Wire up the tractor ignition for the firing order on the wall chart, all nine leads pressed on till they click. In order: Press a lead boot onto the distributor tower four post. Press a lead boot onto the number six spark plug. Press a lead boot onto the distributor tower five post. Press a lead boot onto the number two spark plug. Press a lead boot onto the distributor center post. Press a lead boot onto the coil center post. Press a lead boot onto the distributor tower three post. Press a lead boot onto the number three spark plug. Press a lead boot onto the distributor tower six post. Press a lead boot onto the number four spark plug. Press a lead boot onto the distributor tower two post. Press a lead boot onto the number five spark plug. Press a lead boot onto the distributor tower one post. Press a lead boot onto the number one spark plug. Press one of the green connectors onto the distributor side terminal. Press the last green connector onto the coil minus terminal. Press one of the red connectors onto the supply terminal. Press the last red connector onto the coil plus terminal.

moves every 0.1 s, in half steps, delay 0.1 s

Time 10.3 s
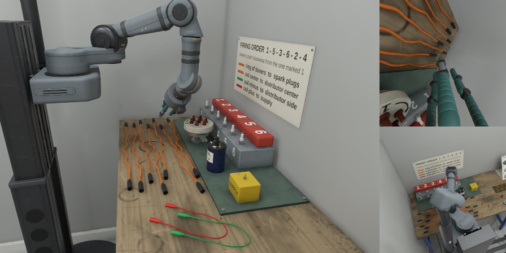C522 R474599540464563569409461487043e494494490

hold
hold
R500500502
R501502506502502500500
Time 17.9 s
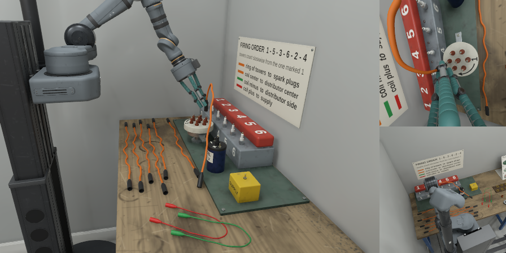C522 R518584527555582484437529428020e449472530

hold
hold
hold
hold
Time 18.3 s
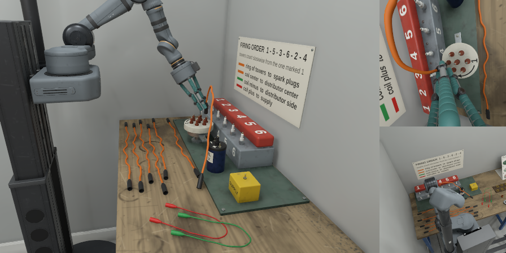C522 R518586527555582484436528428020e449475530

hold
hold
R500504504
R501508506
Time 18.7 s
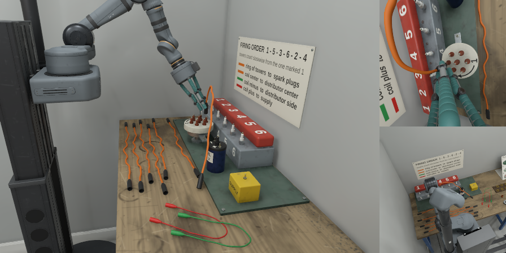C522 R518586527555582484436528428020e449475530

R503516506e497520504
R502520504
R500516498
R500510496
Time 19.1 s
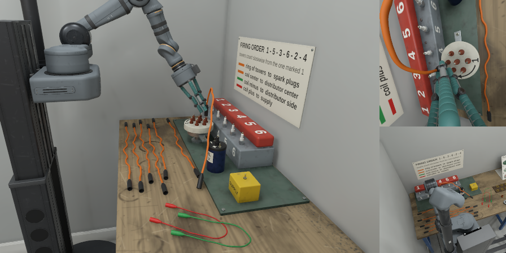C522 R518589528555582483436529428020e449478531

R498510498
R498512498e494510499
R498516498
R498520498
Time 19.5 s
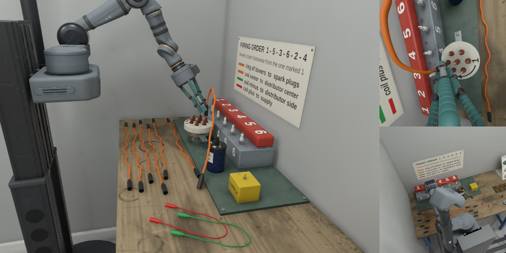C522 R518589528556581483437529428020e448479531

hold
hold
R500512498
R500502498
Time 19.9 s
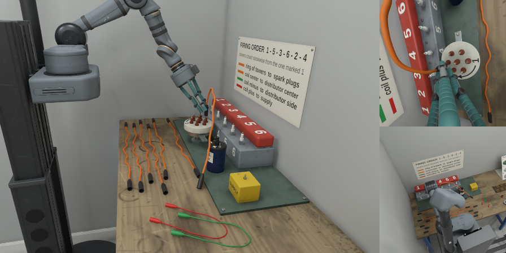C522 R518589528557581483437529428020e447480531

R498496498e496494497
R498488498
hold
hold
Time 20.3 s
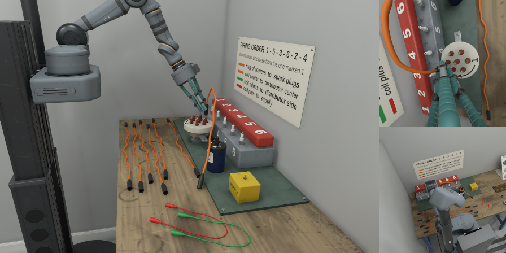C522 R518588527555582484436528428020e446479530

hold
R502500500
hold
hold
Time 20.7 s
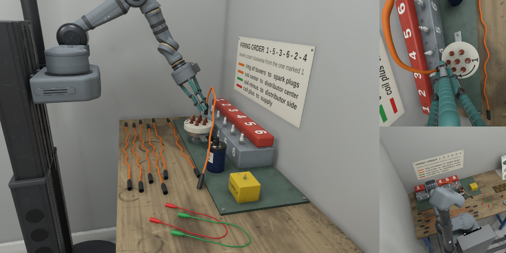C522 R518587527555582484436528428020e446478530

hold
hold
R500504502
R500510502
R500512500
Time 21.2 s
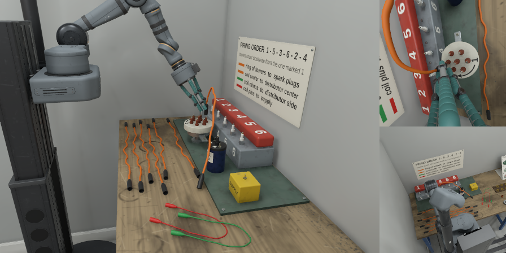C522 R518588528555582484436528429020e446478530

R500510500
R498510500
R498514500
hold
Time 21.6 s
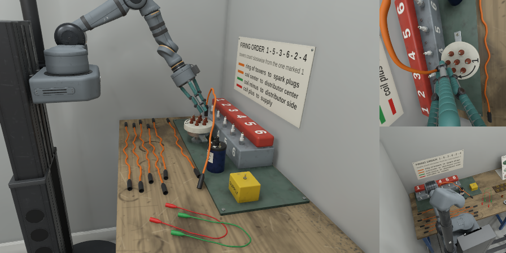C522 R518589527556581483436529429020e446480531

hold
hold
hold
hold
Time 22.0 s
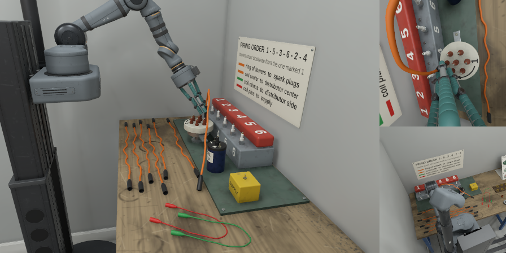C522 R518591527555582483436528429020e447481531

hold
hold
R500504502
R500510502
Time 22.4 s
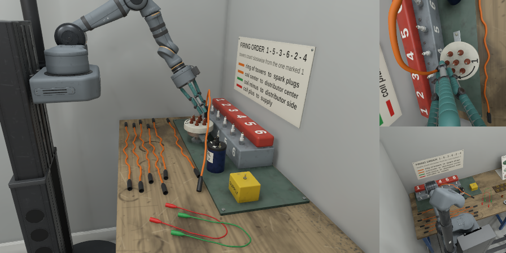C522 R518591527555582483436528429020e446481531

R500516500
R502522500
R504528500e495530491
R508534497e499530492
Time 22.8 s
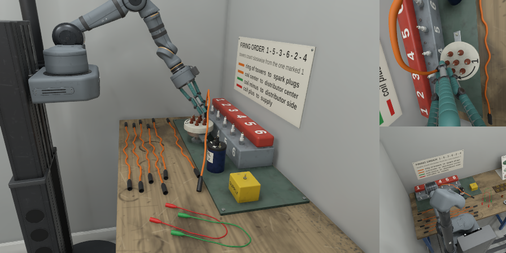C522 R518591527557581483437529428020e446482531

R508540497
R508546499
R506552499
R508506503500500500500
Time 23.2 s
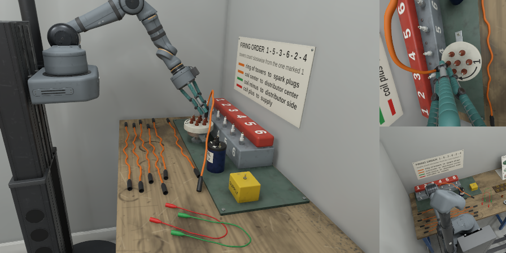C522 R519591527558579483437530428021e444485530

hold
R506494501
hold
hold
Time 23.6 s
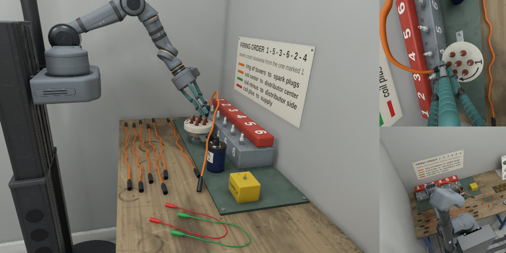C522 R520592527558579482437530429021e443486530

hold
hold
hold
R500492502
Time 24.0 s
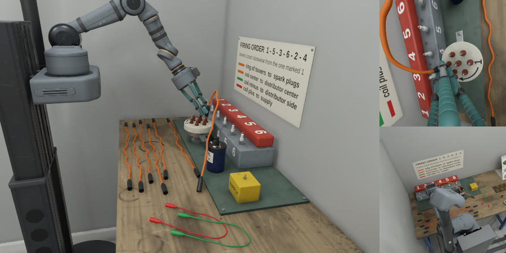C522 R520592527558580482437530429021e444486530

R500484502
R500484502
R500490498
R502494498
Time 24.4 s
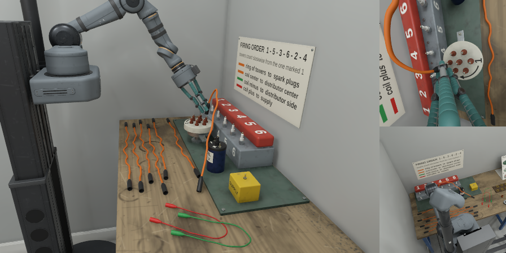C522 R520589528558579483437531428021e443484530

hold
hold
hold
R496502500497510494500
R496506500495520489500
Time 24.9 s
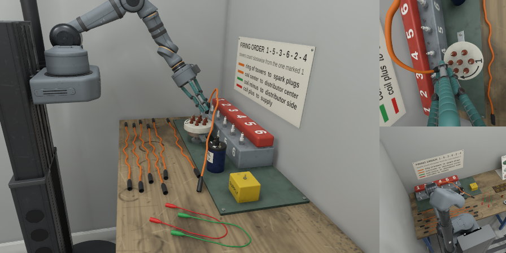C522 R520588528558579483437531429021e443483530

R494508503492526485500
R494510503492524485500
R496510500495514489500
R500512498
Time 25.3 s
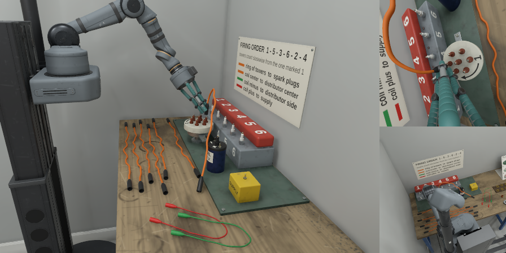C522 R519590528561573470429534438021e441489537

R500512498
R500514498
R500514500
R500512502
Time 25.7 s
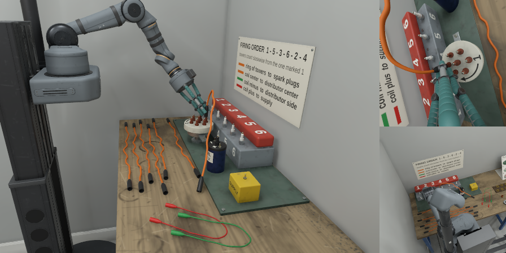C522 R519593528562571468429535439021e441492538

R498510502
hold
hold
hold
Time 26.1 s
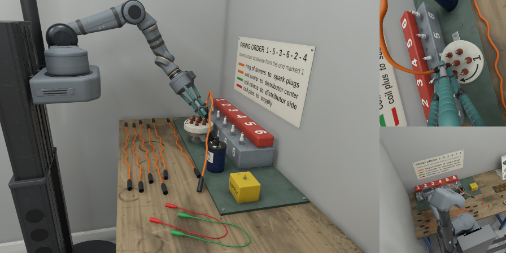C522 R519594528563571468429535439021e442494538

hold
hold
hold
hold
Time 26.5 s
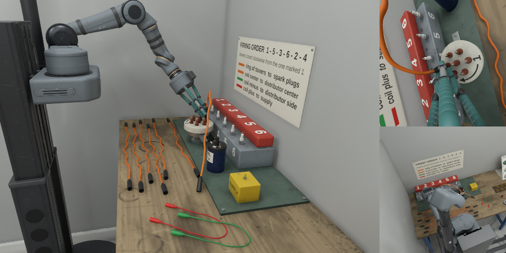C522 R519594528563571468429535439021e442494538

R498508500
R500514500
R502520500
R504524500
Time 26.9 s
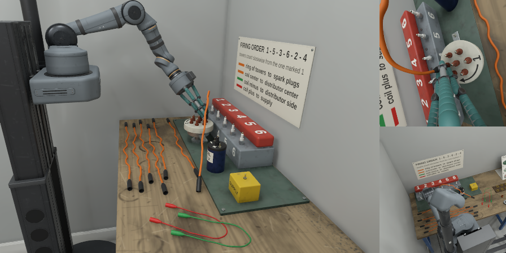C522 R519595528563571468429536439021e442495538

R506526497
R508530497
R508534499
R508538501
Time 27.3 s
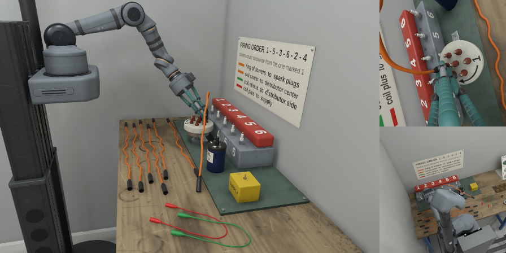C522 R519596527564570469430536439021e442496538

R506536499
hold
R508534499
R510532499
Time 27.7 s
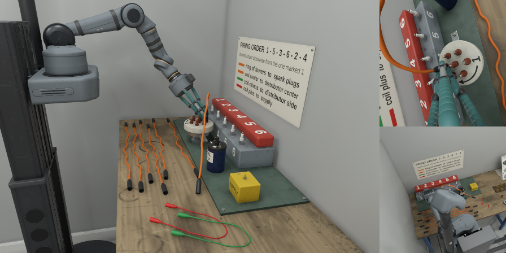C522 R519597527564570468430537439021e442497538

R506528501
R502522502
R500516504
R499512504
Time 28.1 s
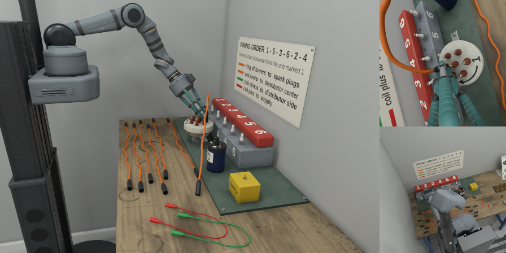C522 R519597527564570468429536439021e442497538

R499510504
hold
hold
R499500504
R499490504
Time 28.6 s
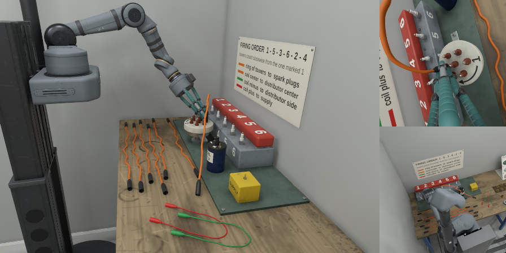C522 R519597527563571468429536439021e442497538

R499484504500502502500
R499478504
R499476504
hold
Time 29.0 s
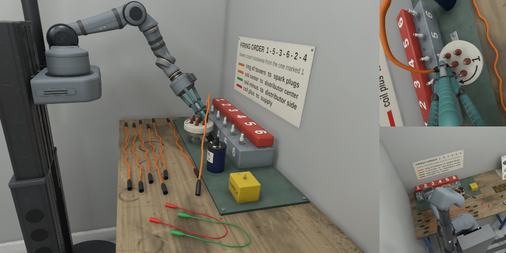C522 R519597527561573468428534439021e442495537

hold
hold
hold
hold
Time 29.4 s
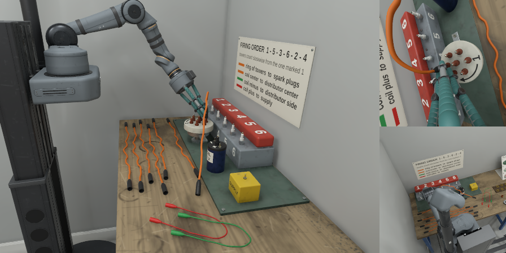C522 R519594528562571468428535440021e442493538

hold
hold
hold
hold
